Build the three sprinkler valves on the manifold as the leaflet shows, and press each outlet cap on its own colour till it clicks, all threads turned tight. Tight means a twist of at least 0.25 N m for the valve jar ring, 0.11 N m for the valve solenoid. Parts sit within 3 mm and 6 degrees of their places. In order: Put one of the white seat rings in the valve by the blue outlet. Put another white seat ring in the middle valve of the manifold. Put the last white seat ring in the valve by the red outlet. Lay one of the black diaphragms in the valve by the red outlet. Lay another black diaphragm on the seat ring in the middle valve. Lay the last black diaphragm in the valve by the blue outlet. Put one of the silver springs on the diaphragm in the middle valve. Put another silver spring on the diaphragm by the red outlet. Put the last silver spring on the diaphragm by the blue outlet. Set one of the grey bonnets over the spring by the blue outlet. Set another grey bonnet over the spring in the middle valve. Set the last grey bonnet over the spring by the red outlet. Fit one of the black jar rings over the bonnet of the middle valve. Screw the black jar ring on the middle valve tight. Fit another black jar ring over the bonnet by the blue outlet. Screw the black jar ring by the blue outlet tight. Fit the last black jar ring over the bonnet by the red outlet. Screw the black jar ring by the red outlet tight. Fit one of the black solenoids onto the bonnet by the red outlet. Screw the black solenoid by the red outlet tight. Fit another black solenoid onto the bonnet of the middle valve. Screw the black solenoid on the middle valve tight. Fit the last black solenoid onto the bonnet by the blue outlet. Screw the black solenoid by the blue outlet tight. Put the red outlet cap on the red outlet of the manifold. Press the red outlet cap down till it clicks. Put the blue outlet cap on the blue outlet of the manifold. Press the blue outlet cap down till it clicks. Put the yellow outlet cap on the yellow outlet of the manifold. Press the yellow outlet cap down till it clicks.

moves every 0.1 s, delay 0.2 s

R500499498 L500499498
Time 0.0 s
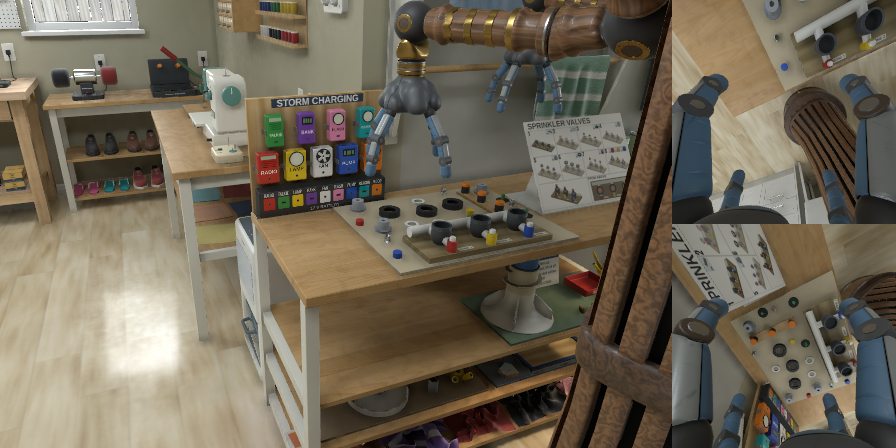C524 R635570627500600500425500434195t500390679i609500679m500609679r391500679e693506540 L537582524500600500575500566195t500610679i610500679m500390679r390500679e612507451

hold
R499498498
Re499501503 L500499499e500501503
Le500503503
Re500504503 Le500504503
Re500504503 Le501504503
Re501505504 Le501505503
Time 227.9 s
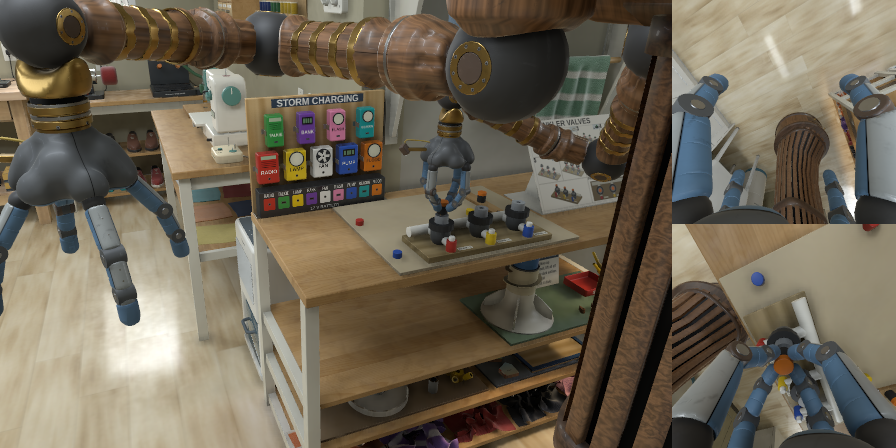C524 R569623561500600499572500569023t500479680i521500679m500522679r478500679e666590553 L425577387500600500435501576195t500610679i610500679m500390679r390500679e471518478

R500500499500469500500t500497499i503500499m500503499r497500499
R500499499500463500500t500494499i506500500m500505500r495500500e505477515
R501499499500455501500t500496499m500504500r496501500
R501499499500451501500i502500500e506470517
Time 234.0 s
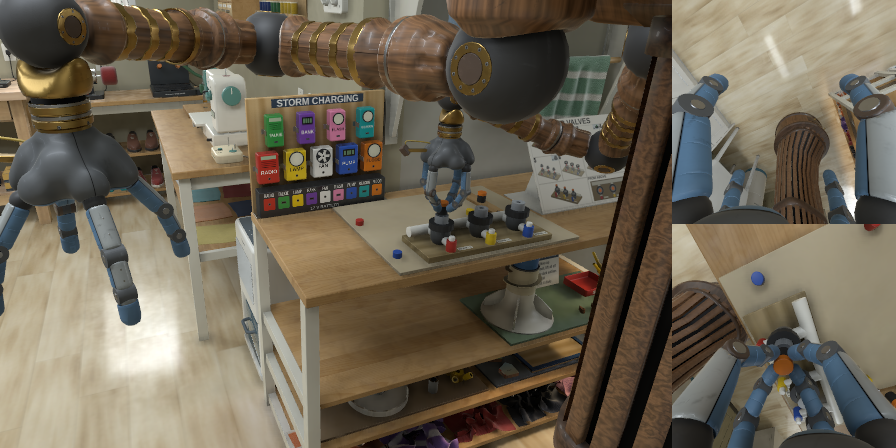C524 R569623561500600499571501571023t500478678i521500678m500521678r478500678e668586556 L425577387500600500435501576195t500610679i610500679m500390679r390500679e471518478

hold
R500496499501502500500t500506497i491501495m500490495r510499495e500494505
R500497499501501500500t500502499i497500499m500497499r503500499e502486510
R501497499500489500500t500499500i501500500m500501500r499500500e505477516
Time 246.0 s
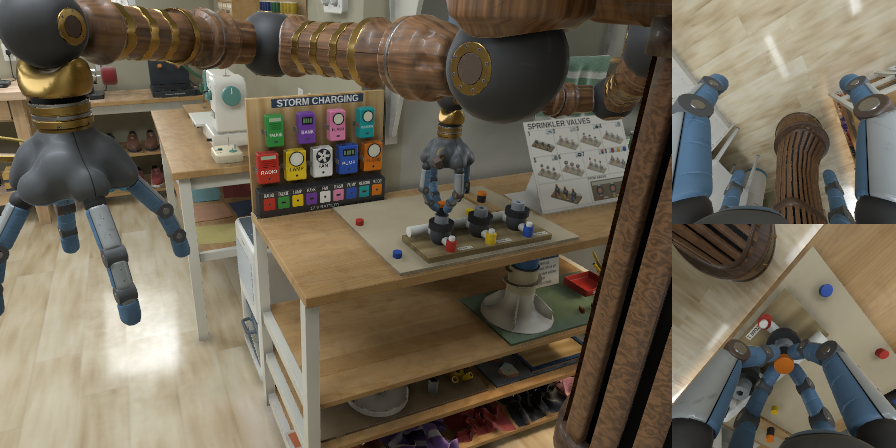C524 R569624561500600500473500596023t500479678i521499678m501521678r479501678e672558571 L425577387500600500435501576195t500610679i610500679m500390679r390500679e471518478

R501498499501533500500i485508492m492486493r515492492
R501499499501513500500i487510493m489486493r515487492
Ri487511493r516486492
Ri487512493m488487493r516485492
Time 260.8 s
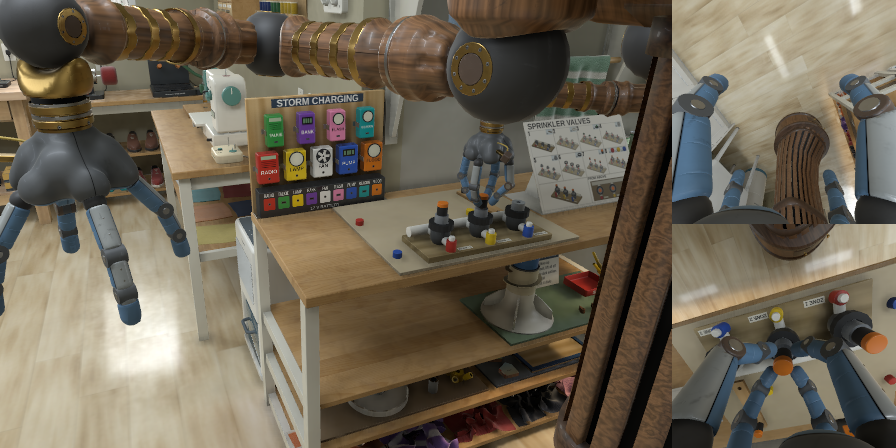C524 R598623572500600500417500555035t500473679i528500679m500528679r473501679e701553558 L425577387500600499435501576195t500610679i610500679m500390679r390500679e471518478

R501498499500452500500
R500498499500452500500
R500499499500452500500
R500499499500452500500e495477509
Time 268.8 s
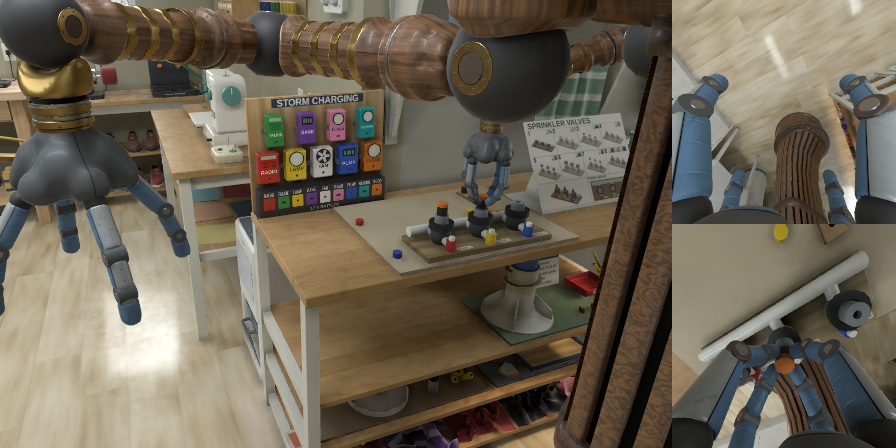C524 R598623572500600500551500414025t500478680i525500679m500522680r479500680e695515569 L425577387500600499435501576195t500610679i610500679m500390679r390500679e471518478

R501499498500548500500t500513494i483500492m500485493r513499493e503517497
R500499498500548499500
R500499498500548499500t500512494m502486493r514500492
R500499498500548500500
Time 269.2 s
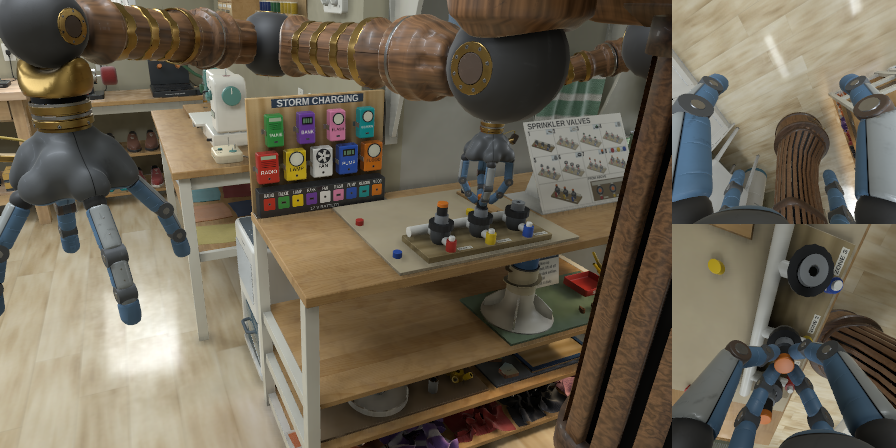C524 R598623572499600500480500402022t500479679i522500679m499520679r480500679e698523567 L425577387500600499435501576195t500610679i610500679m500390679r390500679e471518478

R500499497500548500500e503519496
R501499497500547500500
R500499497500547500500
R500499497500548500500
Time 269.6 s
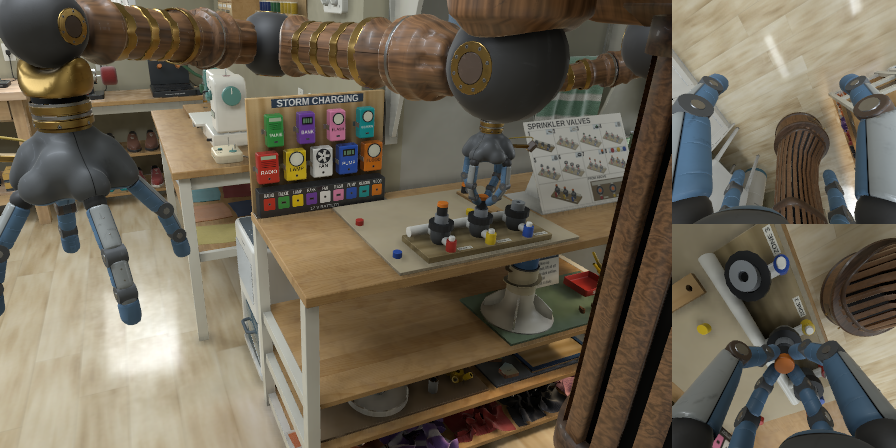C524 R598623572500600500419500442022t500479679i522500679m499520679r480500679e700532565 L425577387500600499435501576195t500610679i610500679m500390679r390500679e471518478

R500499497500548500500e497520496
R500499497500548500500
R499499497500548500500
R499499496500548500500i485498492m503486492r514498492
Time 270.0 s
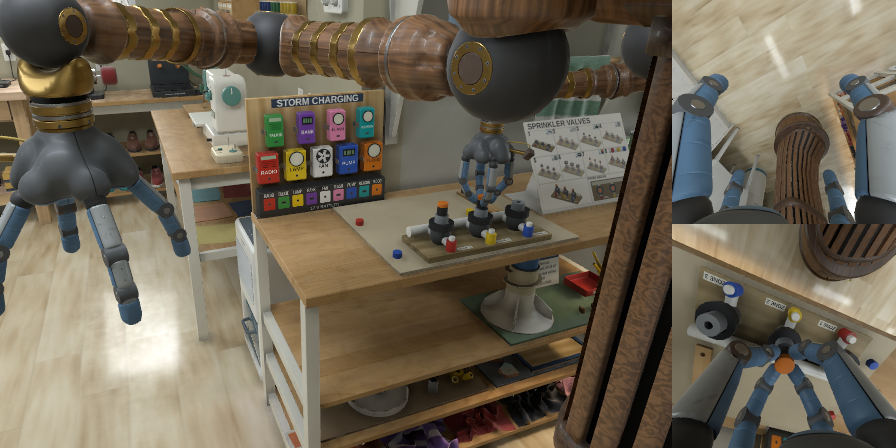C524 R598623573500600500401500512022t500479679i522501679m499521679r480501679e701541562 L425576387500600499435501576195t500610679i610500679m500390679r390500679e471518478

R499499497500548500500e496524494
R499499497500549500500
R499498497500549500500
R498498497500549500500e494526491
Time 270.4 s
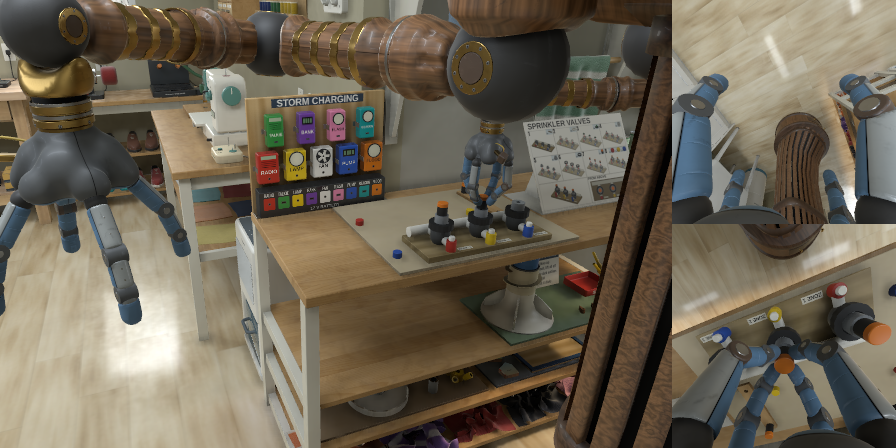C524 R598623573500600500435500576022t500479679i522500679m499521679r480500678e701552558 L425577387500600499435501576195t500610679i610500679m500390679r390500679e471518478

R498499497500550500500
R498499497500550500500e492528490
R498498498500550500500t500512494m504486493
R498498498500550500500
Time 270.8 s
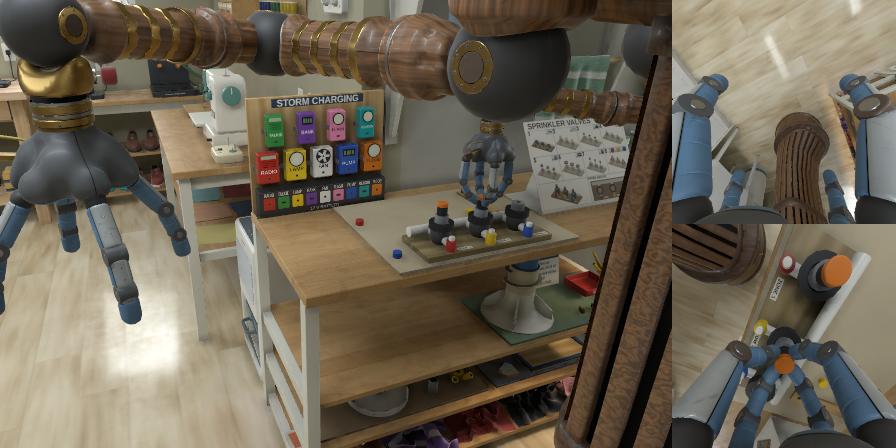C524 R598623572500600500507500600022t500479679i522500679m499521679r480500678e700564553 L425576387500600499435501576195t500610679i610500679m500390679r390500679e471518478

R498498498501550500500e488528488
R498498498501542500500t500507497i491499496m502491496r508498496
R498498499500524500500t500501499i498500499m500498499r501500499e495507499
R499498499500504500500t500499500i501500500m500501500r499500500e503485510
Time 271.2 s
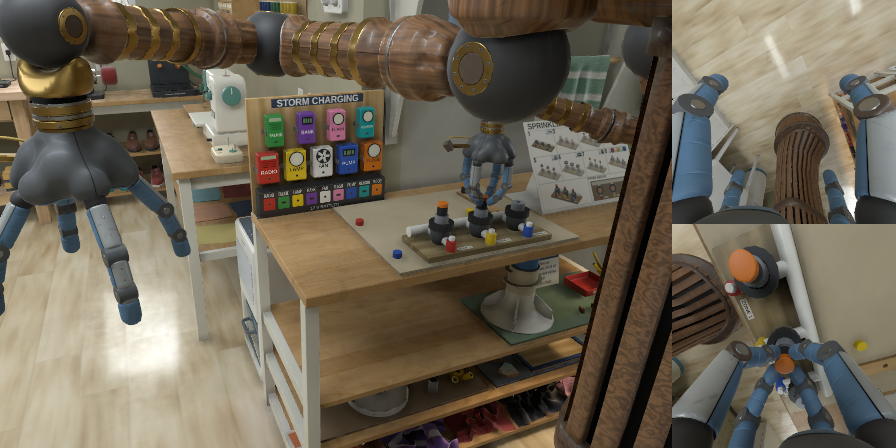C524 R598623572500600499568501573022t500479679i522501679m499521679r480501678e696577546 L425577387500600499435501576195t500610679i610500679m500390679r390500679e471518478

R499499499501485500500t500498500i501500500r499500500e507474515
R499499499500473500500t500498500i502499500m500501500r498499500
R499499499500470500500t500497499i503499499m501502499r498500499
R500499499500466501500t500495500i505500500m501505499r495500500e503479511
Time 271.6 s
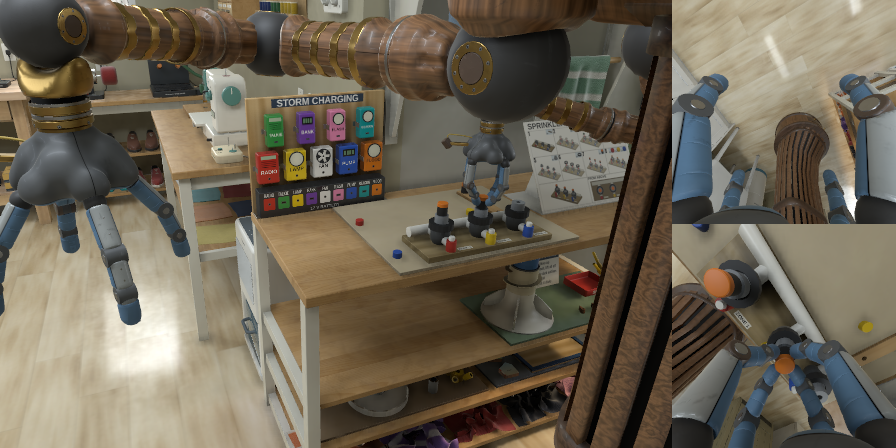C524 R598623572500600500582500558026t500478680i524501679m499523680r478501679e697573548 L425577387500600499435501576195t500610679i610500679m500390679r390500679e471518478

R500499499500458501500t500496500i503500500r494500500
R500498499500452500500m501503500r496500500
R501499499500450500500m501501500e502471514
R501499499500450500500m500499500
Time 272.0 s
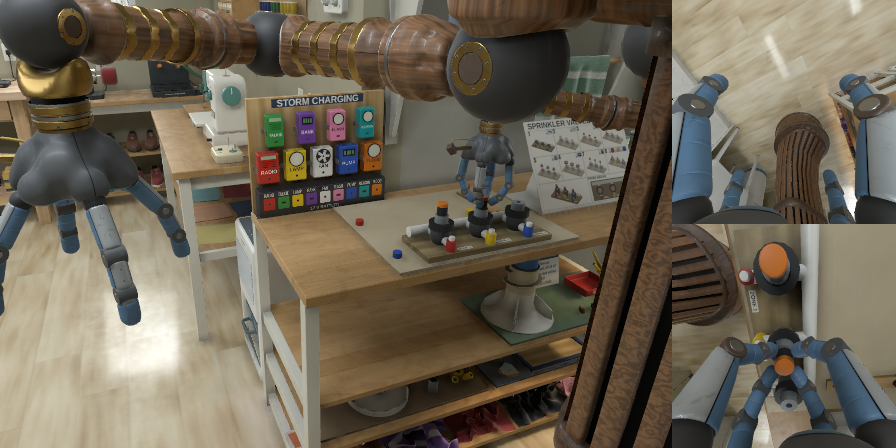C524 R598623572500600500539500592035t500473679i528500679m499527679r474500679e700564553 L425577387500600499435501576195t500610679i610500679m500390679r390500679e471518478

R500499498499451500500
R500499499499451500500
R500499499500453501500
R500499499500457501500e499487505
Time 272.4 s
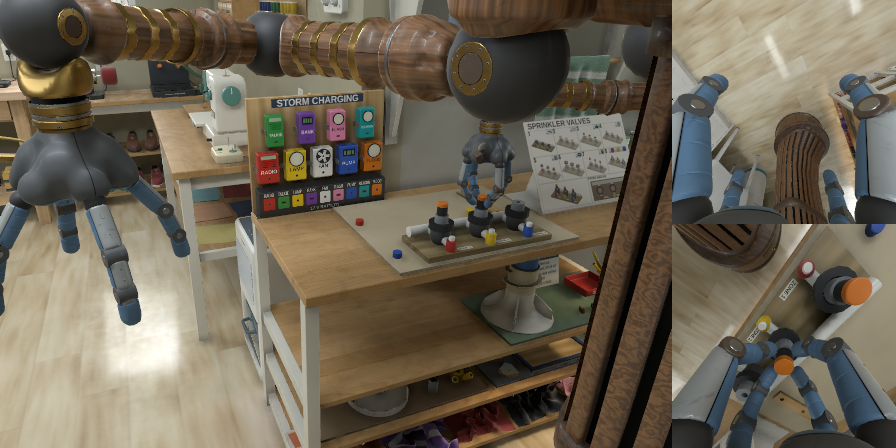C524 R598623572501600500464500593036t500472679i528500679m500528679r472500679e701552558 L425577387500600499435501576195t500610679i610500679m500390679r390500679e471518478

R501498499500459500500
R500499499500457500500
R500499499500454500500
R500499499500452500500
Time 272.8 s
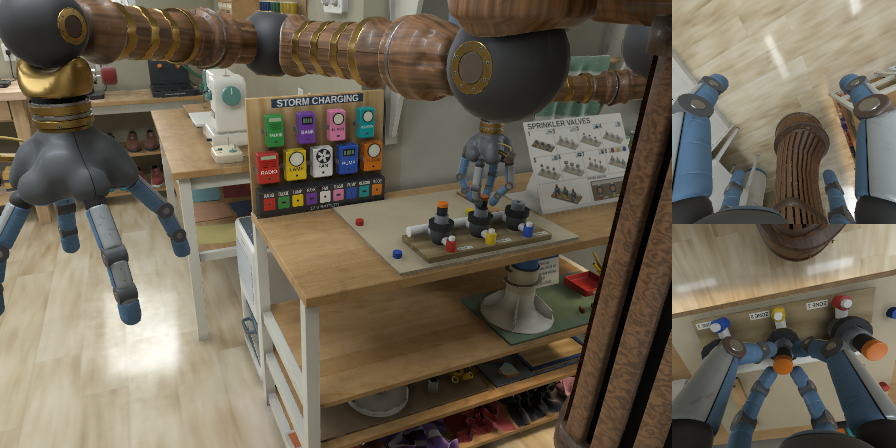C524 R598623572500600500413500549036t500472679i528500679m500528679r472500679e701544561 L425577387500600500435501576195t500610679i610500679m500390679r390500679e471518478

R500499499500452500500
R500499498500452500500e495477509
R500498498500452500500
R500498499500452500500
